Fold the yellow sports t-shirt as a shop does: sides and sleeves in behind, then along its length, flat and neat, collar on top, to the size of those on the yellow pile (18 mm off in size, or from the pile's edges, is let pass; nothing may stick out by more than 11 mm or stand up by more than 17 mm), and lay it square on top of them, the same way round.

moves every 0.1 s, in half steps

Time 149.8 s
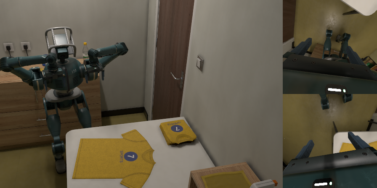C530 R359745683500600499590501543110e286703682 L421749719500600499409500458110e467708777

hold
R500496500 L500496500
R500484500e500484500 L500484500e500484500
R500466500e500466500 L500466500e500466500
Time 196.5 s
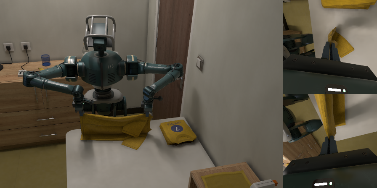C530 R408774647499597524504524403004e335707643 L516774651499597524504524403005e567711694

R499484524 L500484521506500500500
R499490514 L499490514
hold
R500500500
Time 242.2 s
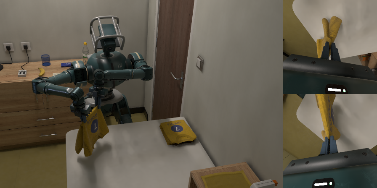C530 R420750594508598520592500461004e354708624 L436748629493598481592500461007e512701659

B515504442
B512503454
L500500500 B508503468
B505502482
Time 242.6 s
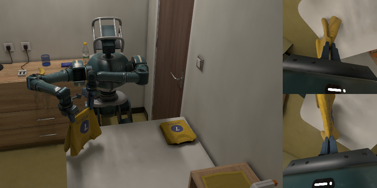C530 R406750595511598518586500448004e344708634 L426748627490598483586500449007e505701645

hold
hold
hold
hold
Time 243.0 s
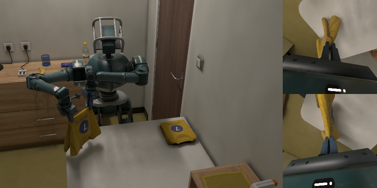C530 R405750595511598518585501447004e344708634 L425748627490598483585500448007e505701644

hold
hold
hold
hold
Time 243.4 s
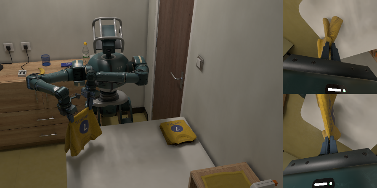C530 R405750595511598518585501447004e344708634 L425748627490598483585500448007e505701644

hold
hold
hold
hold
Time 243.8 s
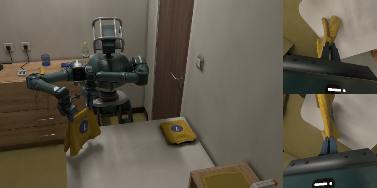C530 R405750595511598518585501447004e344708634 L425748627490598483585500448007e505701644

hold
hold
hold
hold
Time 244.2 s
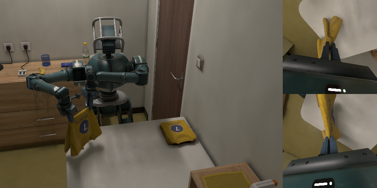C530 R405750595511598518585501447004e344708634 L425748627490598483585500448007e505701644

hold
hold
hold
hold
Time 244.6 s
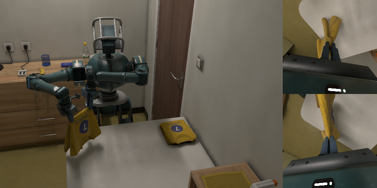C530 R405750595511598518585501447004e344708634 L425748627490598483585500448007e505701644

hold
hold
hold
hold
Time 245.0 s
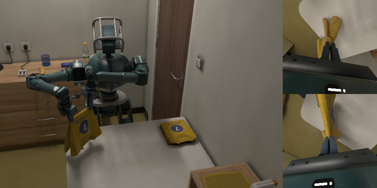C530 R405750595511598518585501447004e344708634 L425748627490598483585500448007e505701644

hold
hold
hold
R518500487496506498500 L523500481495506497500
R538502473493514495500 L547502460491512492500
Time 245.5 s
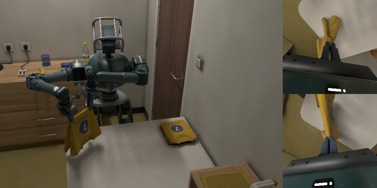C530 R405750595511598518585500447004e344707634 L425748627490598482585499447007e506701644

R548502467492516494500 L561502451489516491500
R547502468492516494500 L559502453489516491500
R545502470489516493500 L558502454489516491500
R545502470489516493500 L558502454489516491500
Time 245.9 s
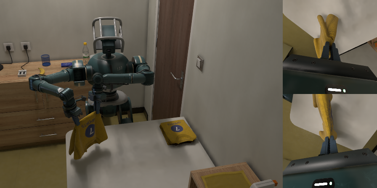C530 R416750587517598509577492437004e349707630 L439749615494596474577488438007e515701645

R544502468492516494500 L558502454489516491500
R544502468492516494500 L557502452487514490500
R545502470492516494500 L557502452487514490500
R545500470489516493500 L558500454489516491500
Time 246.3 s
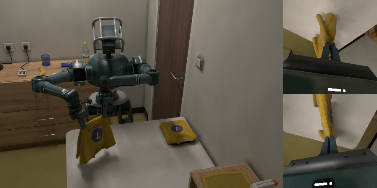C530 R425751581522597501569485429004e355707626 L451749605498594466569477431007e524701646

R547502468489516493500 L559500453489516491500
R545502467492516494500 L557502452489514491500
R544502468492516494500e528494487 L557502452488514489500
R544502468490516495500e531490487 L557502452488516492500
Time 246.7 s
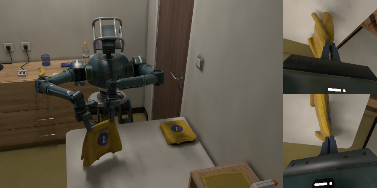C530 R434751575526596494561479423004e361707623 L462750596500592460560468427007e532702649

R545500470489516493500 L558502454488516492500
R547500468491516492500 L559502453488516492500
R544502468492516494500 L557502452488516489500
R544502468492516494500 L558502454488514489500
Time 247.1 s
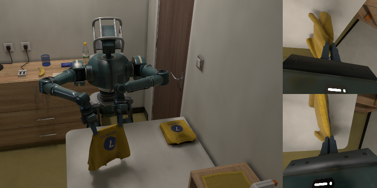C530 R444751568529594484550471419004e368706620 L474750586500588452549458424007e539704651

R545502470489516493500 L558502454489514491500
R545502470489516493500 L559502453488516492500
R544502468490516495500 L557502452488516492500
R544502468492516494500 L557500452488514492500
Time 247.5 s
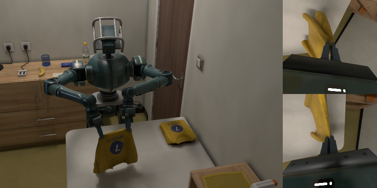C530 R453752562531592474539463416004e376706618 L486751576500583444537448423007e545706654

R545502470492516494500 L557502452489516491500
R545502470490516495500 L558502454488516489500
R545502467489516493500 L558502454487516490500
R541502471491516492500 L555502456488514492500
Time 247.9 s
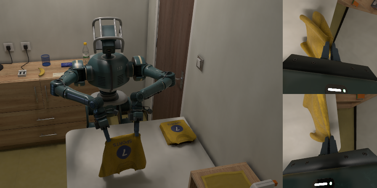C530 R464752554531588464526455414004e385707616 L500751564499577436522438425007e549709656

R524500482 L535500473493508495500
R508498494497504500500
L500498500
R498500501
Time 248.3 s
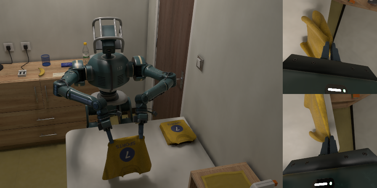C530 R467752552531586460521453414004e388707616 L504751561498575434518436426007e551710657

R500500500
L500500500
hold
hold
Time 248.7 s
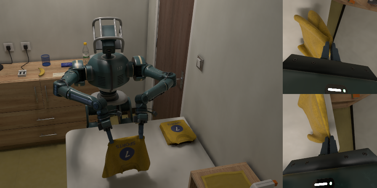C530 R468752552531586460521453414004e388707616 L504751561498575434519436426007e551710657

hold
hold
hold
hold
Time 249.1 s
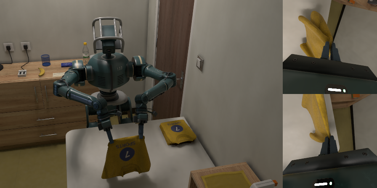C530 R468752552531586460521453414004e388707616 L504751561498575434519436426007e551710657

hold
hold
hold
hold
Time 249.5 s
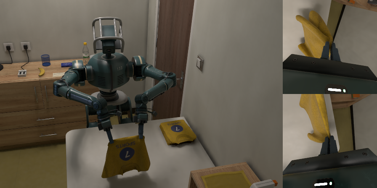C530 R468752552531586460521453414004e388707616 L504751561498575434519436426007e551710657

hold
hold
hold
hold
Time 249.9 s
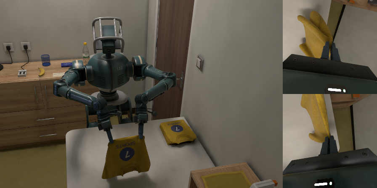C530 R468752552531586460521453414004e388707616 L504751561498575434519436426007e551710657

R498518501 L500518503
R500534503 L500536503
R500542506 L500544506
R499538508 L498538507
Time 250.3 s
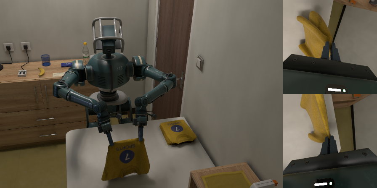C530 R468757552531586460521453414004e388709615 L504756561498575434519436426007e551713657

R496536514 L498536513
R494532518 L497532518
R494530524 L495532525
R493526529 L493528529
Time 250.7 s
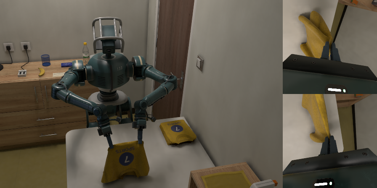C530 R467765556531586460521453414004e385712615 L503764565498575434519436426007e553716658

R491526533 L491526533e513504510
R491528536 L491528536e515504511
R490530537 L490530537e512506511
R490530537e480506504 L490530537502500499500
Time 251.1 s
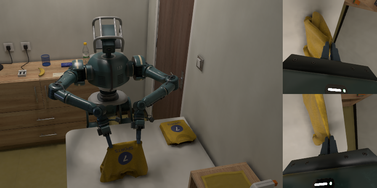C530 R465771564531586460521453414004e380713616 L501770573498575434519435426007e556717660

R490530535e484502503 L491530536
R493528535e484500503 L491530536
R491538539503500500500 L492540541503500500500
R490536537503500500500 L493536538
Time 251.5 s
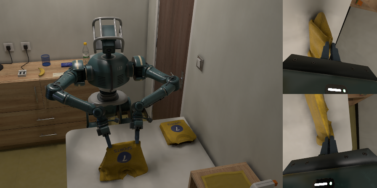C530 R463778572531586461521453414004e376714617 L499777581499576435518436425007e558719662

R489538540 L491538539503500500500
R491538539501500502500 L489540540
R491538539503500500500 L491540539
R491538539 L491540539501500502500
